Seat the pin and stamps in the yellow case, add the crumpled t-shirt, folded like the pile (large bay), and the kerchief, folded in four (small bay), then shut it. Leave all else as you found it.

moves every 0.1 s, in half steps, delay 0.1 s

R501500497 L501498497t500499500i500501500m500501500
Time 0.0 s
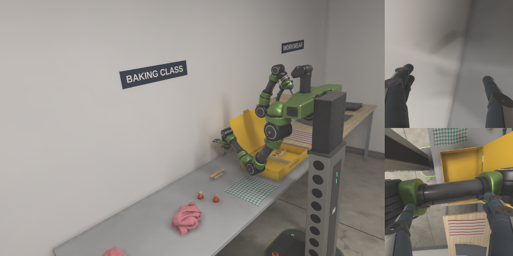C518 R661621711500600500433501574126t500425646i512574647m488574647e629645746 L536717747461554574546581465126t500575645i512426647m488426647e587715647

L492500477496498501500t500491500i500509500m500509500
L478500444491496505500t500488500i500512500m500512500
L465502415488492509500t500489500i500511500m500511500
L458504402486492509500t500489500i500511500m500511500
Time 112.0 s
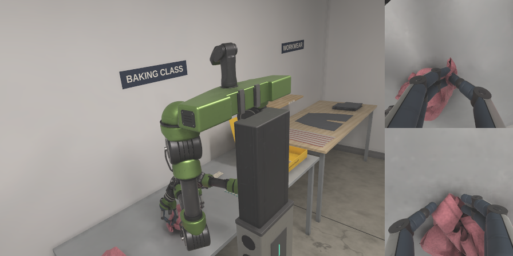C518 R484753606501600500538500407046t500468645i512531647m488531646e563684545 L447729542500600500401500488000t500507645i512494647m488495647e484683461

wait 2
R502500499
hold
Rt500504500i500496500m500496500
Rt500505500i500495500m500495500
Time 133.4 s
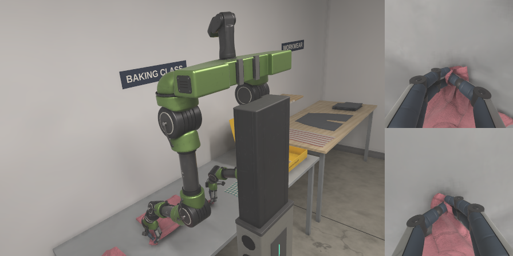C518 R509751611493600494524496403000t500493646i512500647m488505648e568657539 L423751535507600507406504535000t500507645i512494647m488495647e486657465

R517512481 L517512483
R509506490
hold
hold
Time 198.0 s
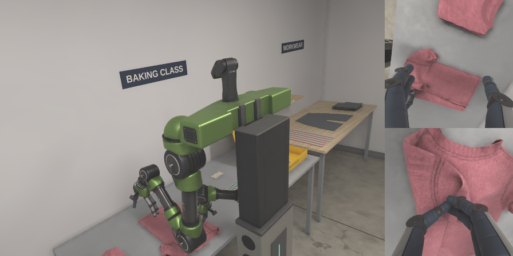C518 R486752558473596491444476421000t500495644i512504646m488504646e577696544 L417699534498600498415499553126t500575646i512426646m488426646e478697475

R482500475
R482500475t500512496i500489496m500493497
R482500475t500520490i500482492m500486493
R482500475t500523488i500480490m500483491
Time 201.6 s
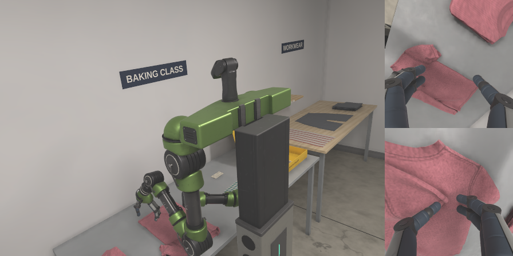C518 R470744544472596492445477420031t500475645i512523647m488523647e560697545 L421708530498600503405498531085t500553646i512451647m488450647e485697466

R474462586508496505500 L518538481506470500500t500490500i500512500m500512500
R474462588509494507500t500501500i500499500 L518538481506470500500t500490500i500512500m500512500
R470464587510496505500 L520538480506468498500t500489500i500512500m500512500
R460474585508498499500 L519538482504468499500t500489500i500512500m500512500
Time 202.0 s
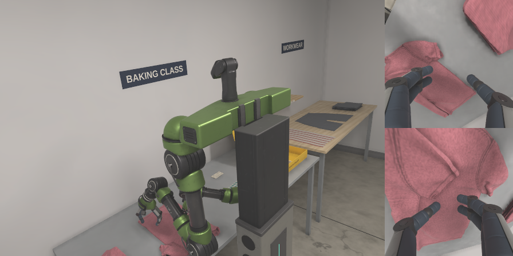C518 R465739557469595494447478418031t500475645i512523647m488523647e558697545 L424714527498600506401497515062t500542646i512464647m488462647e489696461

R452486583508498493500 L519538482504470501500t500488500i500512500m500512500
R447494583507500489500 L517540483506470500500t500487500i500505500m500505500
R445494582507500489500 L519538482506470500500t500494500i500505500m500506500
R445494582507500489500 L519538482506470498500t500498499i500501500m500501500
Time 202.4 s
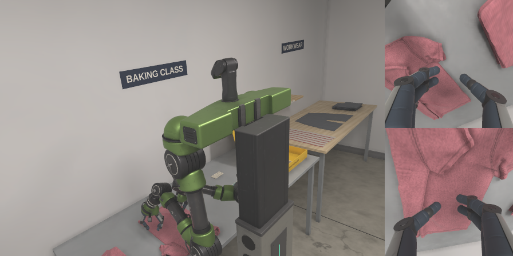C518 R456736572473596498447484417030t500476645i512523647m488523647e548696547 L427721525497600509400498496037t500528646i512475647m488473647e493695455

R445494582507500489500 L520538480506470498500t500494498i500506499m500506499
R447494583507500489500 L518538481506470500500t500497499i500501499m500501499
R451494575507500491500 L517534483504472501500t500494499i500504499m500504499
R469496550 L511522490t500501501i500499501m500500501
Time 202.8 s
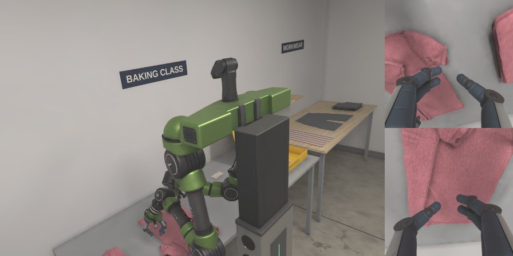C518 R447736587480598501447490416030t500476645i512523647m488523647e533692552 L430728522496599512403499478029t500523645i512478646m488477646e496694450

L507510495502492499500m500500501
R499498504
Li500499500
hold
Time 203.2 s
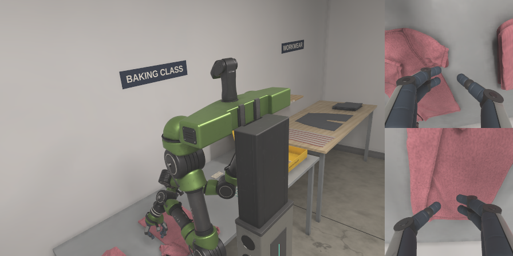C518 R444735591482598503447493416030t500476645i512523647m488523647e527690554 L430730521496599512404499472030t500524646i512477647m488477647e496693448

hold
hold
R500500500
L503498501
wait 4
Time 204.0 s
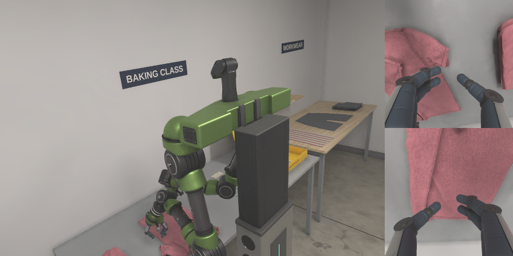C518 R443735591482598503447493416030t500476645i512523647m488523647e527690554 L431730521496599512404499472030t500524646i512477647m488477647e496693448

L503500501 B500500501
R505500502 L503500503 B500500502
R508500505500502500500 L505498507500502500500 B500500504
R513498508 L505498509 B500500506
R515498512500504500500 L507498512500504500500 B500500507
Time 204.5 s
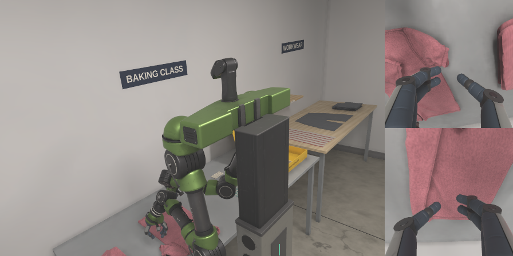C518 R443736591482598503447493416030t500476645i512523647m488523647e527690554 L431730521496599512404499472030t500524646i512477647m488477647e496694448

R517498513500504500500 L507500514500504500500 B500501508
R520500514500506500500 L509498518500506500500 B500501510
R523500515500506500500 L509498520500506500500 B500501512
R524500519500506500500 L510498522500506500500 B500500513
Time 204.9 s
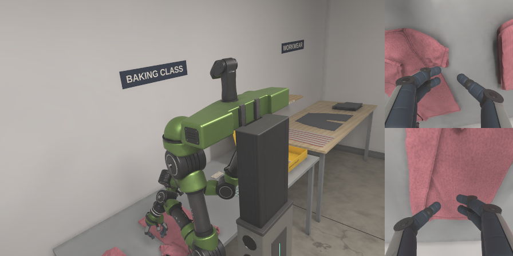C518 R443735591482598503447492416030t500476645i512523647m488523647e527691554 L431730521496599512404499472030t500524646i512477647m488477647e495694448

R527498522500506500500 L511500524500506500500 B500501514
R530498525500508500500 L512500528500508500500 B501501515
R533498526500508500500 L511500530500508500500 B501501516
R534500528502508499500 L512498532500508500500 B500500517
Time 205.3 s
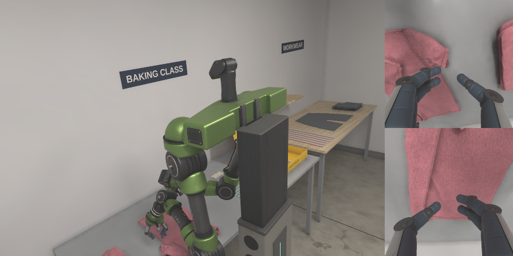C518 R443735591482598503447492416030t500476645i512523647m488523647e527692554 L430730521496599512404499472030t500524646i512477647m488477647e495695448

R536500529500508500500 L512498534500508500500 B500501518
R539498531500510500500 L515498535500510500500 B500501520
R539498533500510500500 L515498537500510500500 B500501521
R539500533502510499500 L514498539500512500500 B500501521
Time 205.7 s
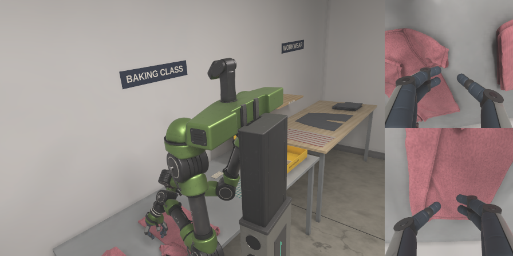C518 R443735591482598502447492415030t500476645i512523647m488523647e527692554 L430730520496599512404499472030t500524646i512477647m488477647e494695448

R540498534500512500500 L517498541500512500500 B501501522
R543500536500512500500 L517500541500512500500 B501501523
R545500537500512500500 L516500543502510499500 B500501523
R546500539500512500500 L518500543502512499500 B500502523
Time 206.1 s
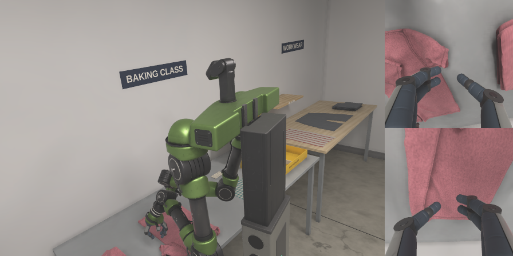C518 R443735591482598503447492415030t500476645i512523647m488523647e526694555 L430730521496599512404499472030t500524646i512477647m488477647e493696448

R548498538500512500500 L518498543502512499500 B500502524
R548498538502512499500 L518498544500512500500 B500501525
R546498539502512499500 L516498545500512500500 B500501525
R548500540500512500500 L517498547501512502500 B501501525
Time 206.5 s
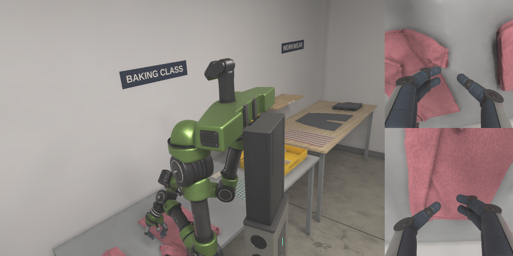C518 R443735590482598503447493415030t500476645i512523647m488523647e526695554 L431730520496599512404499472030t500524646i512477647m488477647e493697447

R547498541500512500500 L517500547500512500500 B501501525
R546500539500512500500 L516500545500512500500 B500501524
R548498538502512499500 L518498544500512500500 B500502524
R548498538502512499500 L519498542502512499500 B500502524
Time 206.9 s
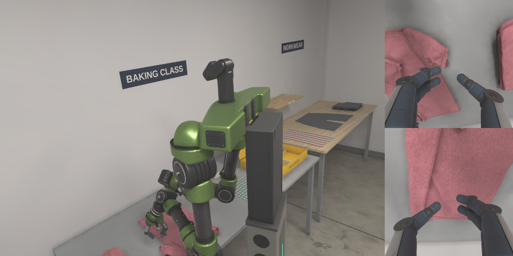C518 R443735591482598503447492415030t500476645i512523647m488523647e526696553 L430730521496599511404499472030t500524646i512477647m488477647e493697448

R547498536500512500500 L518498544502512499500 B501501524
R545500537500512500500 L516500543502512499500 B500501524
R543500537500512500500 L516500543500512500500 B500501523
R543500536500512500500 L515498541500512500500 B500501522
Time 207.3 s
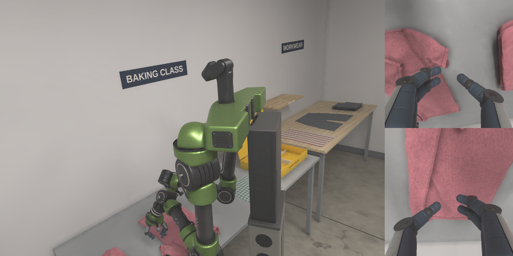C518 R443735591482598502447492415030t500476645i512523647m488523647e526696553 L430730520496599512404499471030t500524646i512477647m488477647e494697448

R542498534500512500500 L516498539500512500500 B501501521
R539498533502510499500 L515498537500510500500 B501501521
R539498531502510499500 L514498538500510500500 B500501520
R537498531502510499500 L512500534500510500500 B500501519
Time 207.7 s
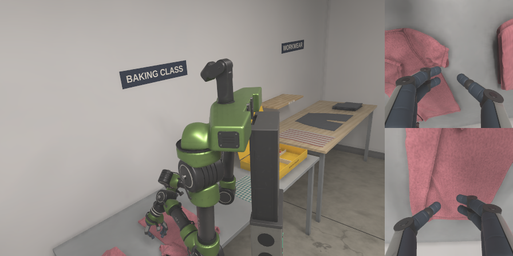C518 R443735591482598503447493415030t500476645i512523647m488523647e525697551 L430730521496599512404499472030t500524646i512477647m488477647e494697449

R536498529500510500500 L514498533500510500500 B500501518
R533500526500508500500 L513498531503508501500 B500501517
R530500525500508500500 L513498529502508499500 B500501516
R527498522500508500500 L511500526500508500500 B500501514
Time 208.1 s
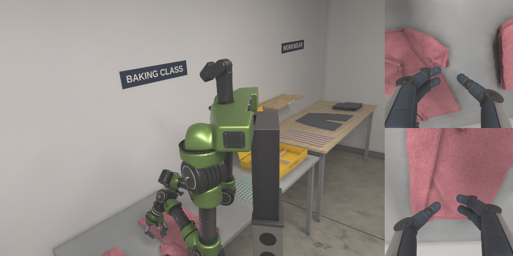C518 R443736591482598503447492416030t500476645i512523647m488523647e525697550 L431730521496599512404499472030t500524646i512477647m488477647e495697449

R526498520 L508498523500506500500 B500500513
R524500519500506500500 L507498521500506500500 B500500512
R523500517 L509498520 B501501511
R520498514502506499500 L508500516500504500500 B501501509
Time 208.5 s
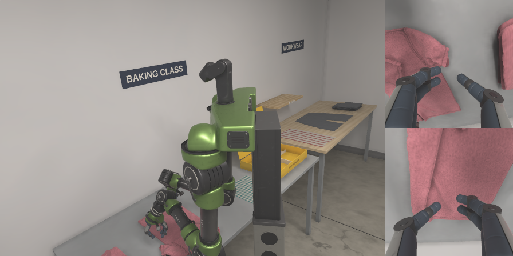C518 R444736591482598502447492416030t500476645i512523647m488523647e525697549 L431730521496599512404499472030t500524646i512477647m488477647e495697449

R514498510 L507500512500504500500 B500500507
R512498509500504500500 L505500509 B500500506
R512498509 L505498509501504502500 B500500505
R508498505500502500500 L505498507
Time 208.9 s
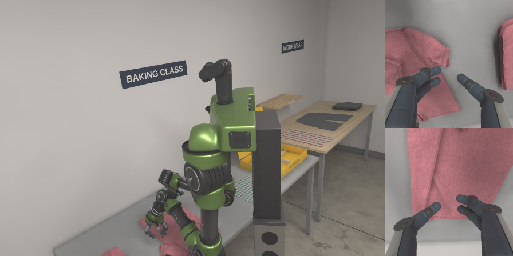C518 R444735592482598503447492416030t500476645i512523647m488523647e524697548 L431730521496599512404499472030t500524646i512477647m488477647e496696449

B500500501
hold
hold
R469506492499502496500 L503510497497498499500
